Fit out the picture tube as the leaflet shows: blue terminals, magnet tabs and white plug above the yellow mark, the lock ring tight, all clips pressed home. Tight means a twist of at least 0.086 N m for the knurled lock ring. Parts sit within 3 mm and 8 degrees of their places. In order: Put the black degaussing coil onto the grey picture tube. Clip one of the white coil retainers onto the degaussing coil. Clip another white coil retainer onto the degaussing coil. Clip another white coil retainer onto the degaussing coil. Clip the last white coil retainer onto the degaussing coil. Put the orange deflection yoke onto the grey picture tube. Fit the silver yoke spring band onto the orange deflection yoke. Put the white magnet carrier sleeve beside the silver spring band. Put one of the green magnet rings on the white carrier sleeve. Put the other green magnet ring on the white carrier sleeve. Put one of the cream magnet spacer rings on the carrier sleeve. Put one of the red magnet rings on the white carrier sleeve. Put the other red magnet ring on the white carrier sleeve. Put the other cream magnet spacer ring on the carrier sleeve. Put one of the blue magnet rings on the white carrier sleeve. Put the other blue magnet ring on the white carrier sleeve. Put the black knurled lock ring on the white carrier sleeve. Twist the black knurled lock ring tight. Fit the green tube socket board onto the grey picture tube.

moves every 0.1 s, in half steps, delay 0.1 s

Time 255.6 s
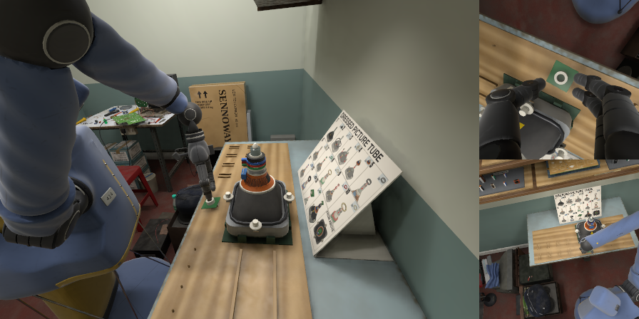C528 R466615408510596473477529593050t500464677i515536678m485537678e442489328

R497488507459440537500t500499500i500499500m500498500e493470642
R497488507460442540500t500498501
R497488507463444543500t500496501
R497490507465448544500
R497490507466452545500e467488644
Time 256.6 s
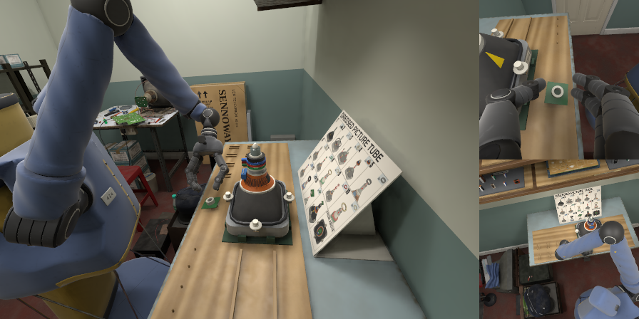C528 R465611409494565424401506513048t500464677i515534678m485534678e427479401

R499518502491490516500e504522549
R498514499e510512517
R498506499500498500500
R497500501
R497498501500500500500
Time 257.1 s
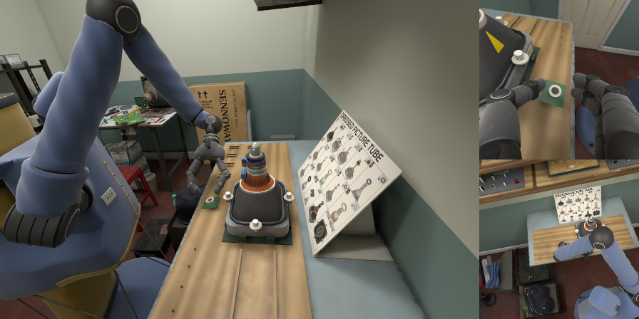C528 R465614409493559420400495505048t500464677i515534678m485534678e425483414

R497498501
hold
hold
hold
R499508497e502504505
R503518493e504506510
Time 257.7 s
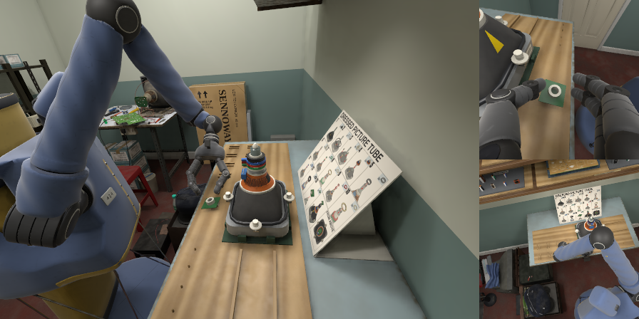C528 R465614409493559420400495506048t500464677i515534678m485534678e426483414

R504524491e512510507
R503524493
R502522494
R502516496
R500506500
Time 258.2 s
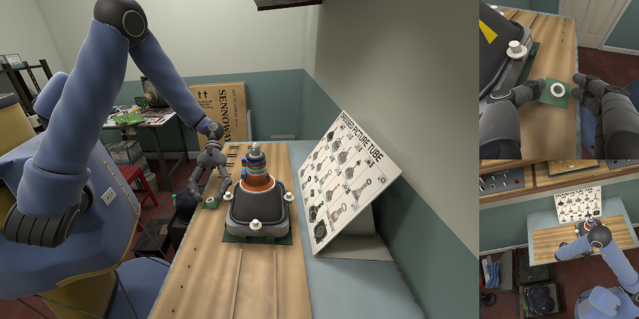C528 R467621407493559420400495506048t500464677i515534678m485534678e429485415

hold
hold
hold
Rt500504500i500496500m500496500
Rt500512500i500488500m500488500
R497500501t500512500i500488500m500488500
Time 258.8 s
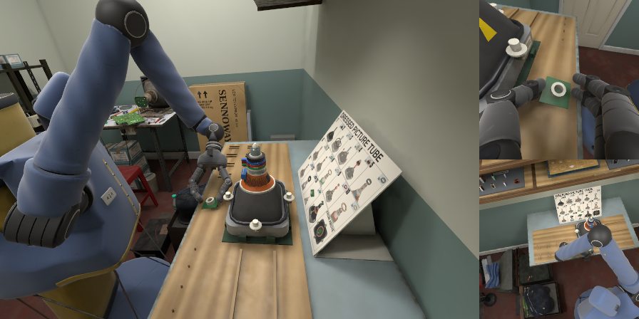C528 R467621407493559420400495506046t500465677i515533678m485534678e430486414

Rt500502500i500498500m500499500
Rt500505499i500496499m500496499
Rt500508497i500494498m500494498
Rt500510497i500492498m500492498
Rt500506498i500497499m500494499
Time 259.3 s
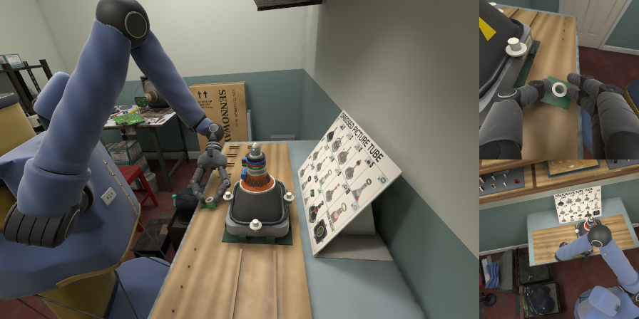C528 R467622407493559420400495506026t500475676i515522677m485525678e430486414

Rt500503499i500501500m500496499
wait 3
Rt500502500m500498500
Rt500501500m500500501
Rt500498500i500501500m500502500
Rt500497500i500503500m500503500
Rt500495500i500504500m500504500
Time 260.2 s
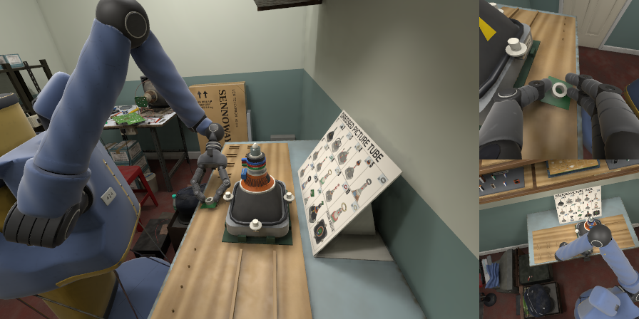C528 R467622407493559420400495506026t500475677i515520677m485526678e430486414

Ri500506501m500502500
Ri500505501
Ri500504501
hold
Ri500502500
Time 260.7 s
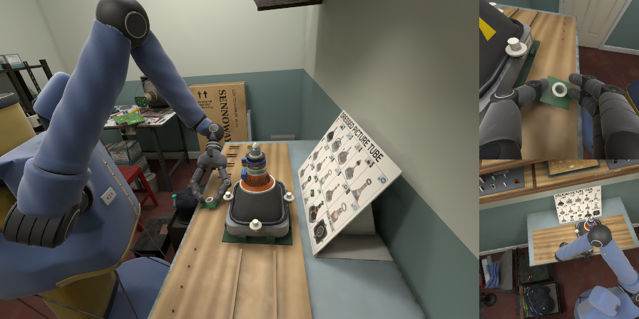C528 R467622407493559420400495506036t500470677i515528678m485529678e430486414

hold
Ri500501500
hold
R498496504499500497500
R498494506499500493500
R498494506499500493500
R497496503498500495500
hold
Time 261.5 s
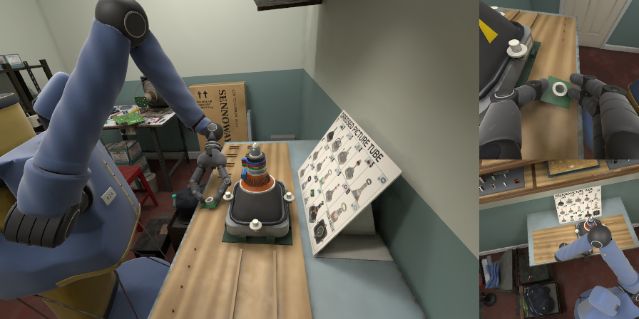C528 R467621407495559419400499506036t500470677i515529678m485529678e429486415

hold
hold
Rt500505500i500496500m500495500
hold
Rt500505500i500496500m500495500
Rt500505500i500496500m500494500
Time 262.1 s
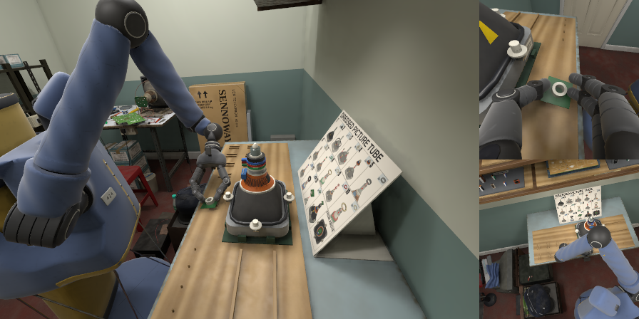C528 R467621408495558419400500506030t500474677i515526678m485526678e429486416

Rt500504500i500496500
Rt500501500i500496501m500499500
Rt500503499i500499500m500497499
Rt500506498i500498499m500494498
Rt500510497i500496498m500491497
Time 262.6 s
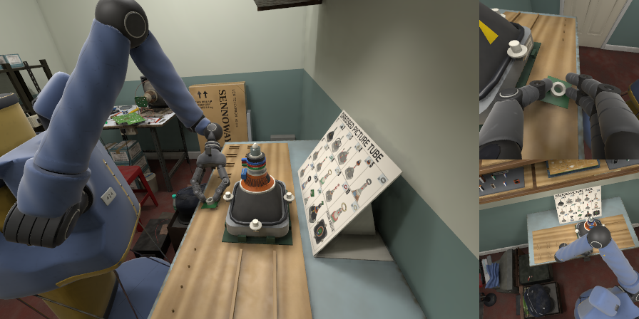C528 R467621408495558419400500506023t500477677i515521678m485523679e429486416

Rt500509497i500496498
Rt500509497i500496499m500489497
Ri500497499
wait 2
Rt500504499m500494498
Rt500499500i500501500m500499500
Rt500498500i500502500m500502500
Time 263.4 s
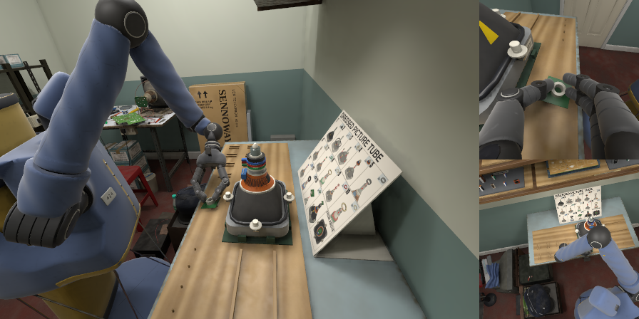C528 R467621408495558419400500506017t500479676i515516676m485523679e429486416

Rt500498500i500504501m500503500
Rt500497500i500505501m500504500
hold
Rt500498500
Rt500498500i500503501m500500499
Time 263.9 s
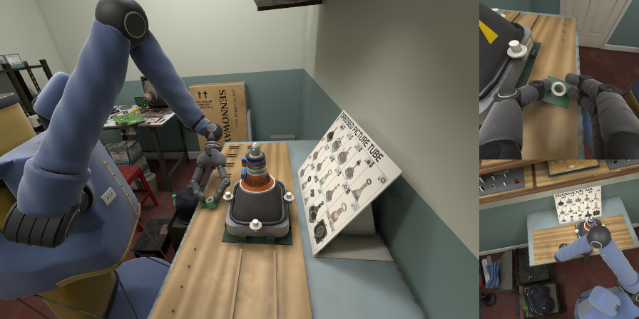C528 R467621408495558419400500506027t500474676i515521677m485527679e429486416

Ri500504501
Ri500504501m500499499
R497498501502500501500t500499500
R498500499501500503500
R498500499501500503500i500501500
hold
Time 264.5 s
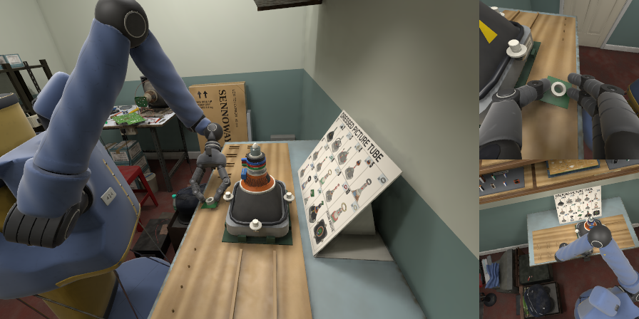C528 R467621407495559419400499506030t500473677i515525678m485526678e429486415

hold
Rt500504500i500497500m500496500
Rt500505500i500496500
R500498500t500505500m500496500
Rt500501500i500500501m500499500
Rt500503499i500499500m500497499
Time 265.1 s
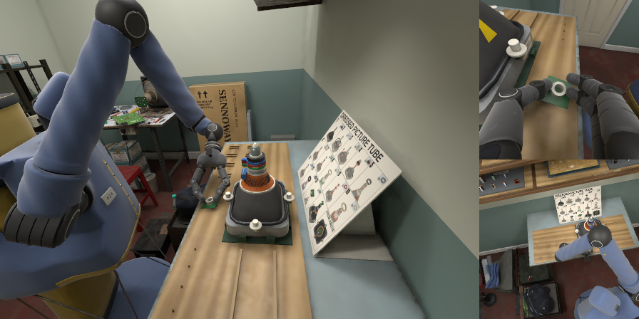C528 R467621407494559420400498506024t500476677i515522678m485524678e430486414

R497498501t500506497i500496498m500494498
Rt500509497i500494498m500492498
hold
Rm500491498
R497496501t500507498i500497499m500490497
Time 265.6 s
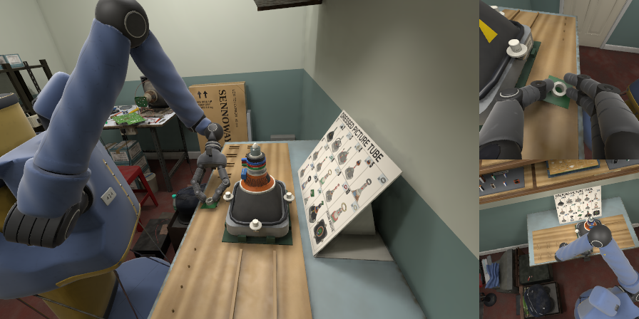C528 R467621407494559420400498506019t500479676i515517676m485524678e430486414

R497490501m500489497
R497484503
R498478506
R499474508499500497500t500506498i500498500m500493498
R500470511500500494500t500504499i500499501m500498500
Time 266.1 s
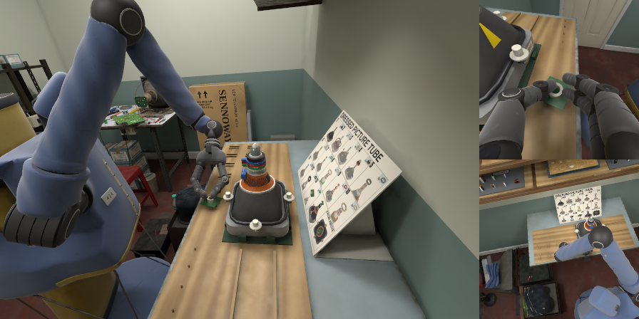C528 R467618408495559420400498506010t500484675i515515675m485516676e427484414

R499470517502502484500t500503499i500500501m500499500e470484500
R501474524504504474500t500501500i500502501m500499500e456480506
R503480536507504468500m500499500e461484510
R506486548508504464500t500499501i500502501m500500501e476490505
R511494557510506461500i500502501e491498505
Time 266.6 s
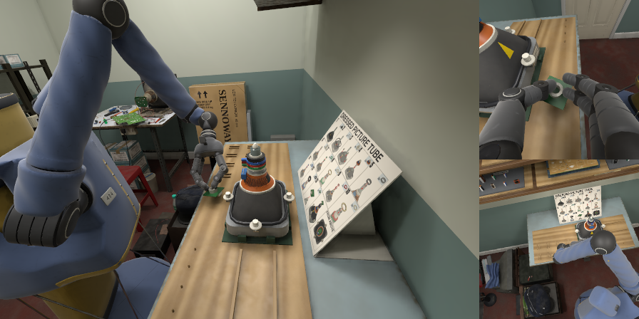C528 R468612414505562422402518508010t500484675i515515677m485518677e418480415

R515500563512506460500e511506500
R519500564516506457500t500496501i500503501m500502500e519508497
R523498564518508456500e511504500
R521496550517506464500
R511498526510502480500
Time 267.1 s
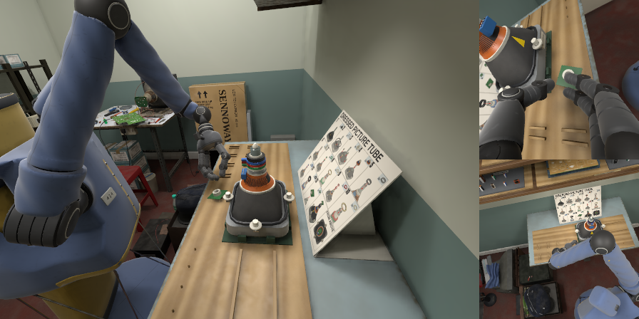C528 R474612431524566429416551519016t500480676i515519678m485519678e419480416

hold
hold
R497498492497498514500t500498500i500502500m500502500
R493498484492494529500t500490500i500511500m500510500
R492500473486490549500t500487500i500514500m500513500
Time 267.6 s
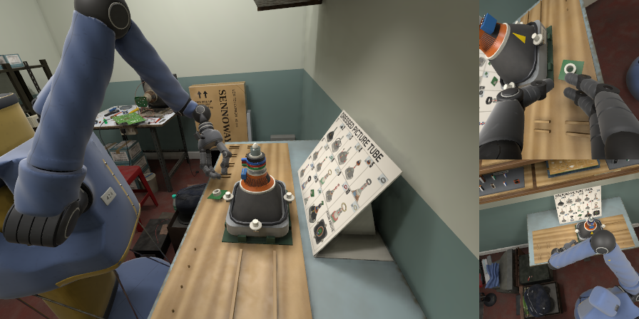C528 R475612431524568430415550519020t500478677i515520678m485521678e419480415

R488500465486486561500t500489500e529516503
R487500462487486564500e535520504
R490502466490488556500e536524508
R491510479493494538500
R495512491496498520500
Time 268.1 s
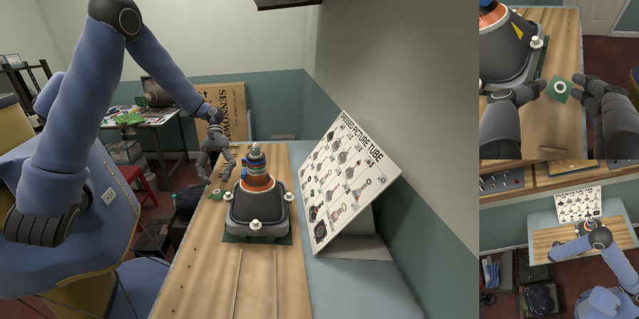C528 R472613422498566425400503505045t500466677i515533678m485533678e426484415

R496508498
hold
hold
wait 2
R498506495e502502501
R496516488500498500500e502500501
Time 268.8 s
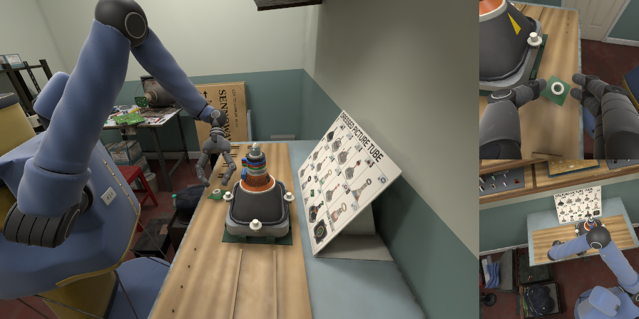C528 R471615422495565424400498505045t500465677i515533678m485533678e428486416

R495520485e510504498
R496520490e518508494
R500518496e518510494
R501512498e513508499
hold
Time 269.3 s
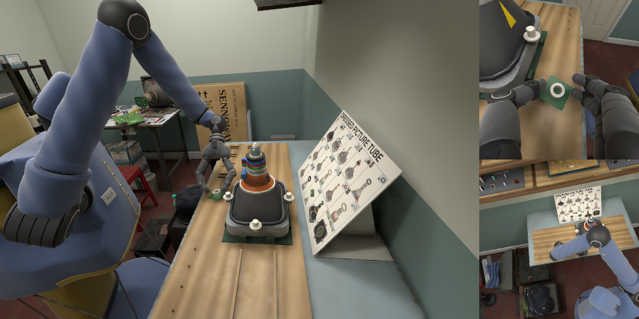C528 R471620419496565424400498504045t500465677i515533678m485533678e430487416

R497500501
hold
hold
Rt500504500i500496500m500496500
Rt500512500i500488500m500488500
Rt500512500i500488500
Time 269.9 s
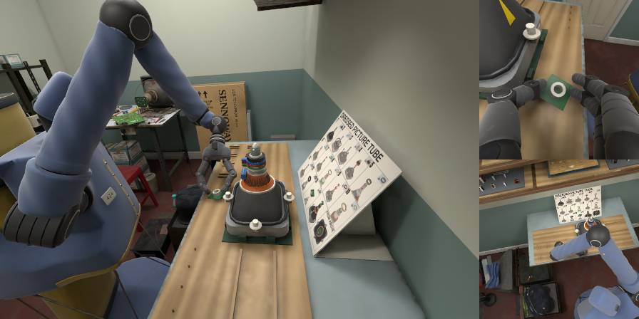C528 R471621419496565424400498504041t500468677i515531678m485531678e431487416

Rt500502500i500498500m500499500
Rt500506498i500495499m500495499
Rt500511496i500491497m500491497
Rt500515495i500488496m500488496
Rm500489497
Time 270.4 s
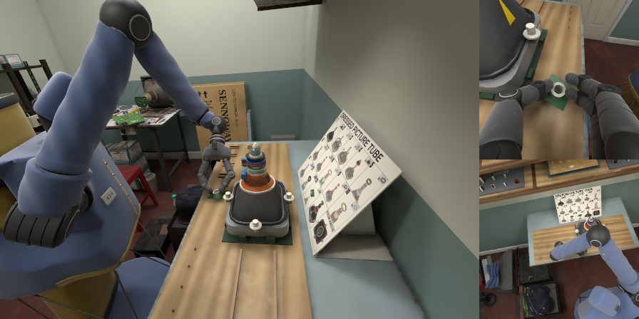C528 R471621419496565424400498504018t500479675i515518676m485522678e431487416

Ri500495499m500488497
R497496501m500487496
R497494501t500509497i500498500m500488496
R500490500t500505499m500490497
R500486500t500503500i500502501m500495499
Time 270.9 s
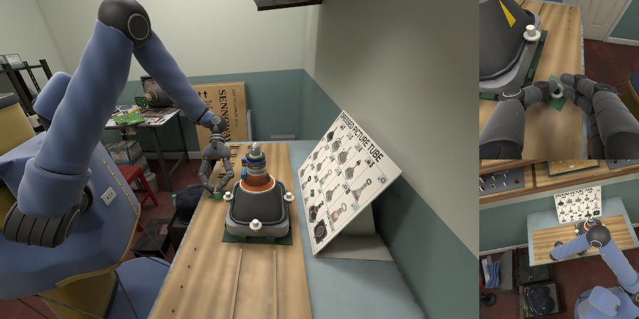C528 R471620419496565424400498504006t500486673i515511675m485518676e430487416

R497486501t500498502i500505503m500500502
R497488501t500496503i500506503m500502502
Rt500492503i500507503m500505502
Ri500505501
hold
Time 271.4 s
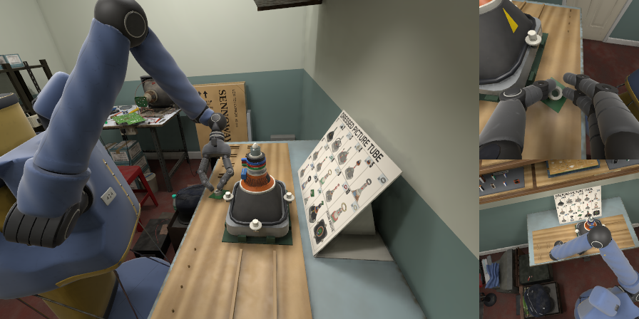C528 R471618419496565424400498504013t500482676i515518678m485518678e429486415

hold
hold
R497486501
R497476501501502498500
R497476501506512485500e468478489
R498484499512522470500e474470463
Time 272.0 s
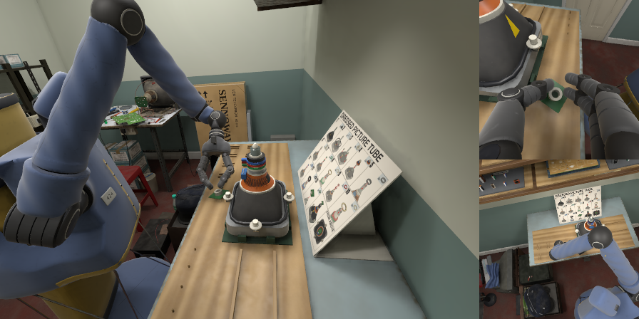C528 R471615419496565424400500506017t500479677i515520678m485519678e427484415

R496486498518536456500e502470421
R496490498524546447500e530476385
R499492497527552444500e536484370
R496492498528554447500e534490369
R496492498531558450500e534496371
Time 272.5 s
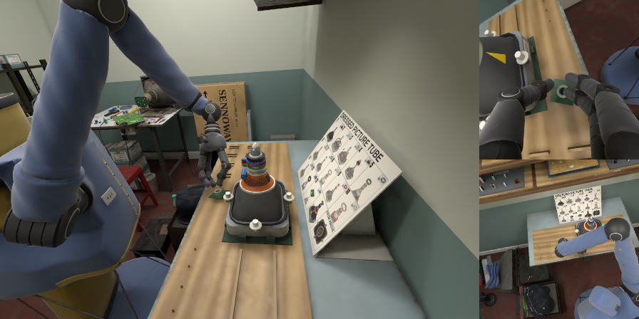C528 R471613419501579439418535544018t500479677i515520678m485519678e428478394

R496494498532560453500e531502372
R496496498534564455500
R496496498535566458500
R496496498535568462500e522518379
R496498498538568466500
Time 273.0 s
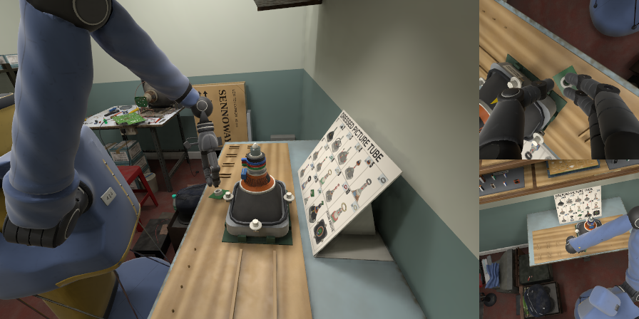C528 R471613419509592462474539588018t500479677i515520678m485519678e435478361

R496498500539570468500
R496500498539572473500
R498504499539570479500
R498506499537562483500
R498510499526542489500
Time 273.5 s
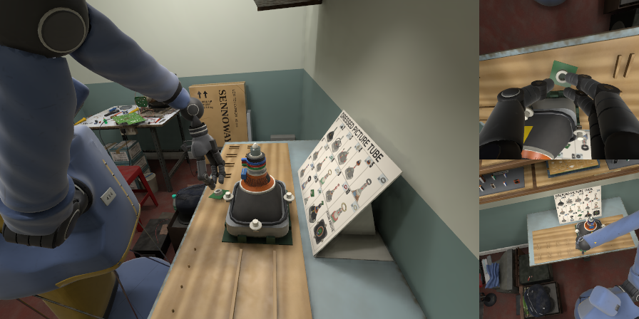C528 R471614419517598487540505591018t500479677i515520678m485519678e440486332

R496510500513522495500
R497506503
hold
hold
hold
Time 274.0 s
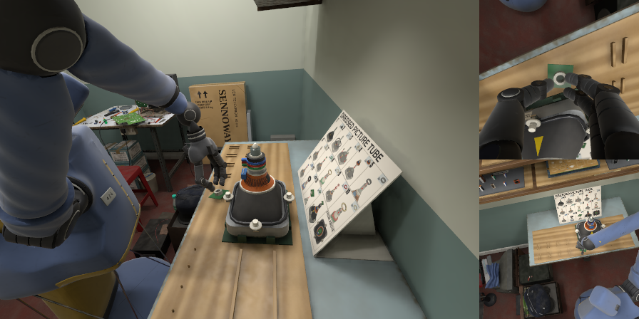C528 R471616419519598493553495584018t500479677i515520678m485519678e442491323

hold
Rt500499500
Rt500489503i500510503m500510503
Rt500467507i500533506m500533506
Rt500449504i500544505m500544505
Rt500443497i500555498m500555498
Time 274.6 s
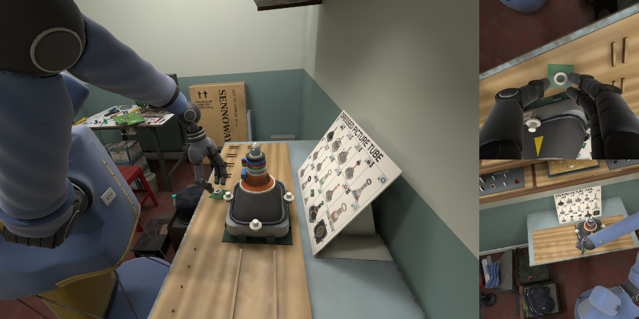C528 R471616419519598493553495585043t500466681i515532682m485531682e442491323

Ri500540494m500537495
Rt500480494i500525494m500525494
Rt500492496m500512496
Rt500496498
Rt500503499i500497499m500498499
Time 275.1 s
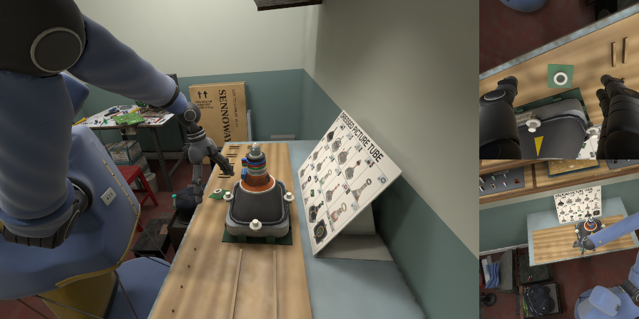C528 R471616419519598493553495585152t500409677i515589679m485588679e442491323

Rt500513500i500489500m500489500
Rt500513500i500489500m500488500
Rt500511500i500489500m500489500
Rt500507500i500490500m500489500
Rt500506500i500490500m500489500
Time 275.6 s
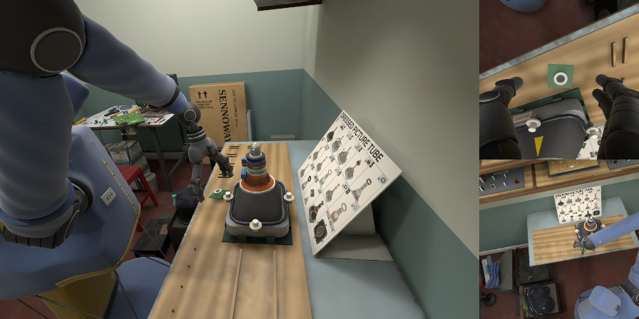C528 R471616419519598493553495585132t500422677i515576679m485577679e442491323

Rt500505500i500489500m500489500
Rt500506500i500489500m500489500
Rt500507500i500489500m500489500
Rt500508500i500489500m500489500
Rt500509500i500489500m500489500
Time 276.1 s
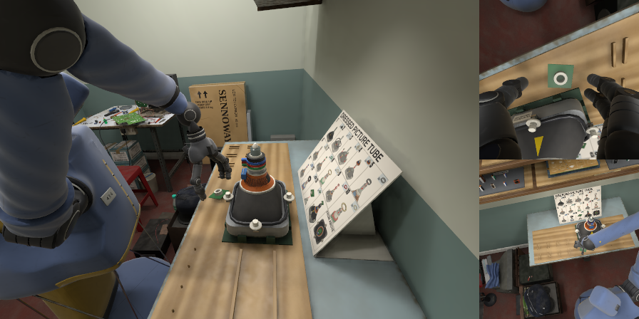C528 R471616419519598493553495585105t500432677i515560678m485559678e442491323

Rt500509500i500489498m500489497
Rt500509500i500488493m500488492
Rt500509500i500488487m500488486
Rt500509500i500488484m500488485
Rt500511493i500490489m500489490
